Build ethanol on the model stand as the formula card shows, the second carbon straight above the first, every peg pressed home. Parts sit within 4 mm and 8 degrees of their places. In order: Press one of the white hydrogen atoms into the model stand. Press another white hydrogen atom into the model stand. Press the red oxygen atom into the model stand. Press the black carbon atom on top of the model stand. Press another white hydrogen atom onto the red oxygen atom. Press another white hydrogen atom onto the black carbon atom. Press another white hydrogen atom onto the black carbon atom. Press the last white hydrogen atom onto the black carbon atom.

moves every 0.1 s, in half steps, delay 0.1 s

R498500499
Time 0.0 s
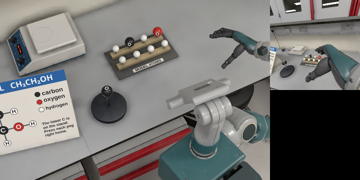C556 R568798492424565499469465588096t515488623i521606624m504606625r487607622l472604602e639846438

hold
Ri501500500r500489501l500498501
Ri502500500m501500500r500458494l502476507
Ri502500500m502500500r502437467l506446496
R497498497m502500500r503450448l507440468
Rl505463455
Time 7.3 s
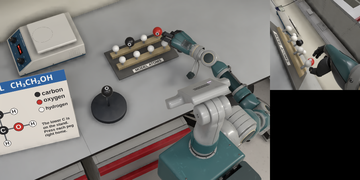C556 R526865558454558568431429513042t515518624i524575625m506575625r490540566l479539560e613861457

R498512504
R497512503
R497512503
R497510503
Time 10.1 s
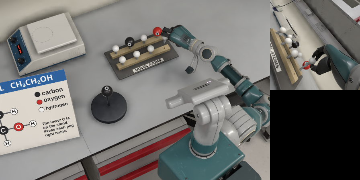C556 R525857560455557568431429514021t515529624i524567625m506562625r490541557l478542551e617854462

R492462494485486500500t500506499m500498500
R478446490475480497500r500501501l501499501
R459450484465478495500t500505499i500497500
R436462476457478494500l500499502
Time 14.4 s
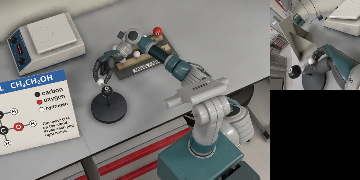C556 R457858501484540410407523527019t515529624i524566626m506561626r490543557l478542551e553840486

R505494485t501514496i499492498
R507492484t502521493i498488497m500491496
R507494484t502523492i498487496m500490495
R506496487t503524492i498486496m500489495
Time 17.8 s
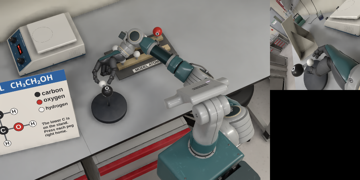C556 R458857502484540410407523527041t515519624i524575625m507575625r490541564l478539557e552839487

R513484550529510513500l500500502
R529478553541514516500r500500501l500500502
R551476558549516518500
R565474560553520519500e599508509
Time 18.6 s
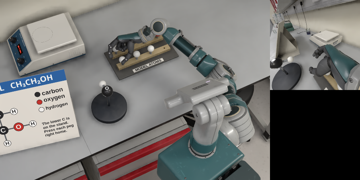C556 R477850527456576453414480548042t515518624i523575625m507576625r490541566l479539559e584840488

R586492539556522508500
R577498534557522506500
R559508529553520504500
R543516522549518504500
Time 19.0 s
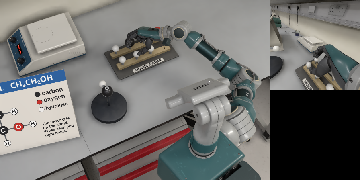C556 R493850538447584493424456547042t515518624i523575625m507576625r490541566l479539559e603840482

R525520513541516501500
R512522508535512500500
R503520503527508499500
R497518501520506500500
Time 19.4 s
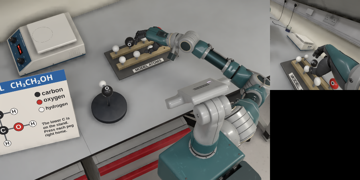C556 R498854542446582521429443541042t515518624i523575625m507576625r490541566l479539559e609843478

R496510498512504499500
Re503498499
hold
hold
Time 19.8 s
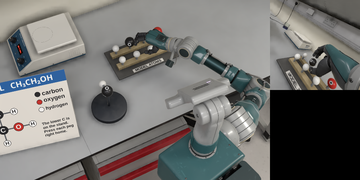C556 R498856543448580528429441538042t515518624i523575625m507576625r490541566l479539559e609844477

hold
R491522500
R484546506
R480556506
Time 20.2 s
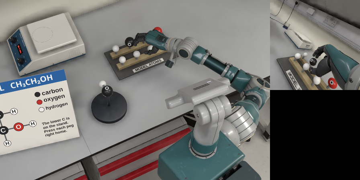C556 R496860544448581528429441538042t515518624i523575625m507576625r490541566l479539559e608845477

R484546506502502501500t500502500i500498500m500497500
R488536501t500504500i500495500m500495500
R492528499m500495500
R496514498500500500500t500504500i500495500m500495500
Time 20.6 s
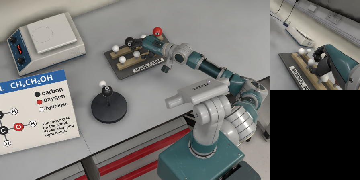C556 R494868545448580528429440538035t515521624i523571625m507571625r490541566l479539559e604849476

Ri500495500m500495500
Rt500503500i500495500m500495500
Rt500503500i500495500m500495500
Rt500503500i500495500m500495500
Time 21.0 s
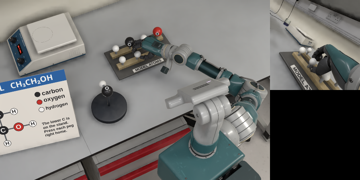C556 R494869545447580528429440538026t515524624i524566625m507565625r490541566l479539559e604849476

Rt500499500i501500500m500495500
Ri500501500m500497500
R500496496t500505499i499497499m499499499
R500490496t500510498i499494499m499498498r500500497l500500498
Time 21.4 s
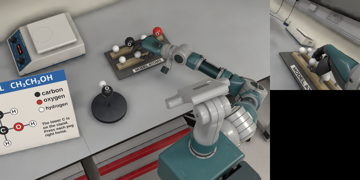C556 R494869545447580528429440538025t515524624i524565625m507562626r490541566l479539559e604848476

R499482497t500507499i500496499m500499499l501500497
R499468497m500498499r500500497
R500458496t501507499i499496499m500497499r500500497l501501497
R498448495t501508499
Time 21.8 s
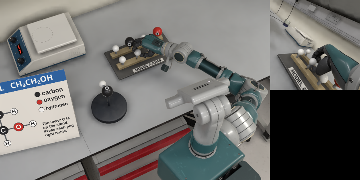C556 R494864545447580528430440538023t515525624i524564625m506562625r490541562l479539556e605847477

R500446496i499495499r500500497l500500498
R500460496r500500497l500500498
R500484496t501508498l500500498
Rr500501497l500501498
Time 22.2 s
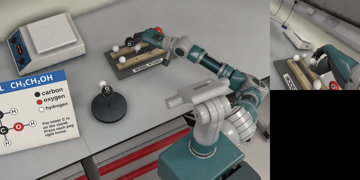C556 R494856545448580528429440538023t515525624i524564626m506562625r491540559l479540553e605845478

hold
hold
Rr499501499l500501499
hold
R497498497
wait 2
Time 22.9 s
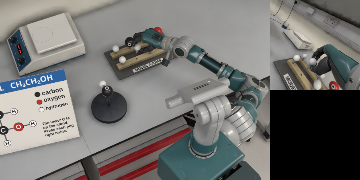C556 R493856545447580528430440538023t515525624i524564626m506562625r490542557l478541551e604846478

hold
R499478487490492498500
R497458477481484494500t501507499r500501500
R491432461474476490500l500500501
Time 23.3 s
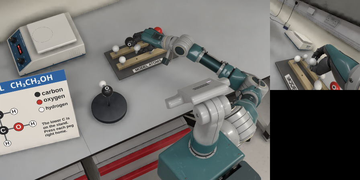C556 R493853543448583521427444538023t515525624i524564626m506562625r490542556l478541551e605842480

R482426442470470489500
R473418424472464490500
R465420412476462489500
R458424402483460490500
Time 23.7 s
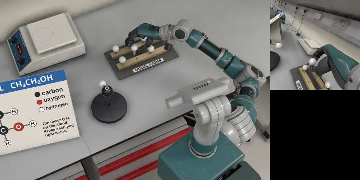C556 R489838529453588493415456530023t515525624i524564626m506562625r490543557l478541552e599835487

R452430397487462490500
R449438394493464490500
R446444390500466491500
R444448389504468491500
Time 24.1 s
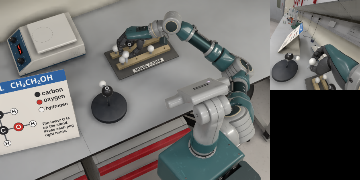C556 R479825508463590478407464509023t515525624i524564626m506562625r490543557l478541552e587831492

R443452389509468491500
R442458386513468491500
R441464383516470490500
R437468382520472489500
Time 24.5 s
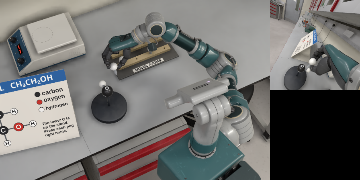C556 R468817485474594479405471486023t515525624i524564626m506562625r490543557l478541552e570826495

R435474381527472488500m500498500
R434482378535472485500
R436490379539474482500
R438500389543476482500
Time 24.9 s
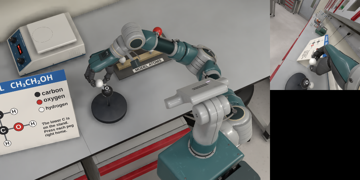C556 R456813463487599497408486463023t515525624i524564626m506562626r490543557l478541552e548816494

R444510400547480479500
R452522417549482478500
R461532432551486479500
R470542449551488479500
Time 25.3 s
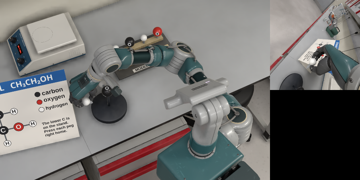C556 R446817447500596529414515452023t515525624i524564626m506562626r490543557l478541552e528803487

R477548463552492477500
R484556477550494476500e445464457
R491562487550494476500e453458459
R497570501551496475500e461446460
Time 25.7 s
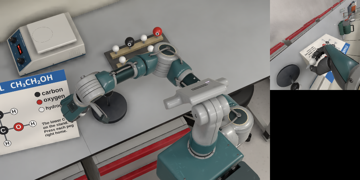C556 R443827444512578561421544458023t515525624i524564626m506562626r490543557l478541552e516795478

R505576513551498475500e466458463
R512578527550500476500e466482463
R517582536549500478500e471526472
R520578544547500479500e480556482
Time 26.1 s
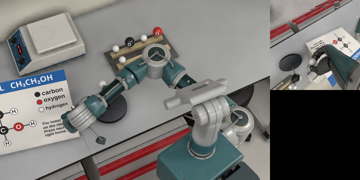C556 R445842450523549584430569479023t515525624i524564626m506562626r490543557l478541552e509791471

R521574542539500480500
R521562540533500484500
R519552535528500486500e500570496
R517542530522502490500e506580501
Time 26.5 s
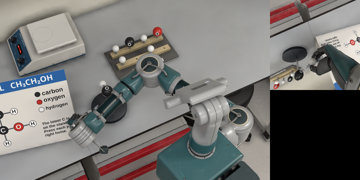C556 R449853459527524593439579498023t515525624i524564626m506562626r490543557l478541552e507802469

R515538524517502492500e507572499
R510526522516500494500e508536501
R510520516511500494500e506526501
R505512509e503516499
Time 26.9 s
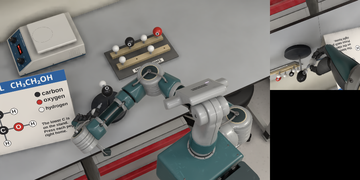C556 R451859464529513595443582507023t515525624i524564626m506562626r490543557l478541552e508812469

R504504502
hold
hold
hold
hold
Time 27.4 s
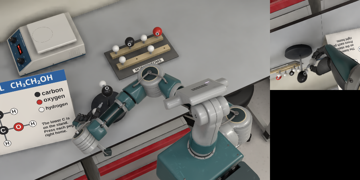C556 R451860464529512595443582507023t515525624i524564626m506562626r490543557l478541552e509813469

R503500499
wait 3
R505492504503500499500t502510498i499494498m500497499r500500501
R507486510t502516496i498491497m500494498e507504508
R508482512503498497500t502520494i498488496m500492497e512508512
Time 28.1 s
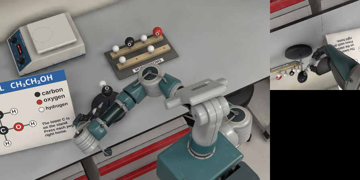C556 R452859465529511595444582508023t515525624i524564625m506562626r490543557l478541552e510813470

R508484512t502520494r500500499l501500499e514510513
R507488510503498499500t502521494i499487496m500492497e511510509
R507492510t501515496i499490497m500495498r500500498e510514507
R505498509e512516508
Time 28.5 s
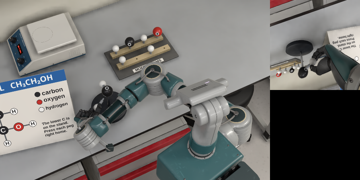C556 R453856467528510595444583508021t515526624i524564625m507561625r490543557l478541551e512815472

R502498510t502515496e510512507
R502498510e508508506
R504498506
R505498504
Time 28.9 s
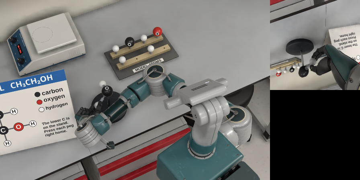C556 R454856470528510595445583508022t515526624i524564625m507562625r490543556l478541551e514817473

R505496502
hold
hold
hold
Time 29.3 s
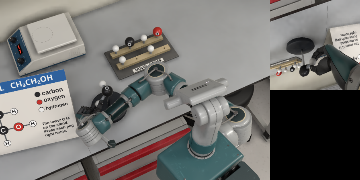C556 R454855470528510596445583508022t515526624i524564625m507562625r490543556l478541551e514817474

R502498501t502518495i498489497m499493497
R506496507t503523493i498486496m499491496
R511492514m499490496
R515490520t503524492
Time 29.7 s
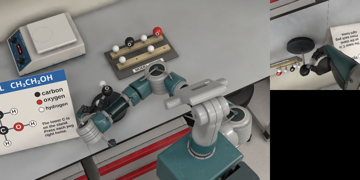C556 R455855472528510596445583508021t515527624i525564626m507562625r490543556l478541551e515816475

R513490519t503524492i497484495m499489496
Rt503525491i496481493m499487494
Rt503528490i496479492m499485493
R508496510t503529489i496478492m499484493
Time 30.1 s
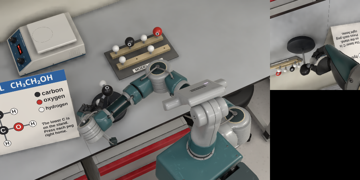C556 R455854472527510596444583507020t516529624i524565626m506562625r490543556l478541551e516816476

R505498504
R499502497
R497502492
R496502489
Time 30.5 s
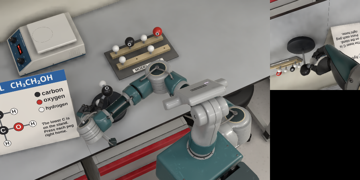C556 R455855472528510595445583508020t515528624i523565626m505562626r490543556l478541551e515817475

R495502491
R497502492
hold
hold
Rt502516496i499490497m501493497
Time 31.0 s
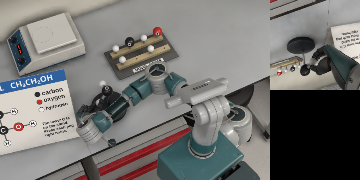C556 R455855472529509595445583509020t515527624i523564626m505561626r490543556l478541551e515817474

Rt500501500i500501500m500501500
Rt500499500
Ri500502500m499502500
Rt500499500i500502500m500502500
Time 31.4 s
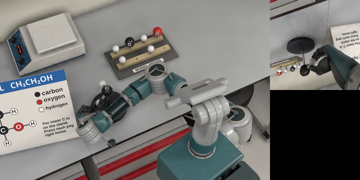C556 R455855471528509595445583508024t514525625i523565626m505562626r490543556l478541551e514817474

Rt500499500i500503500m500503500
Rt500495500i500505500m500508500r500500503l500500502
Rm501507500r500499504l500499503
Rt501498500r500498507l501498506
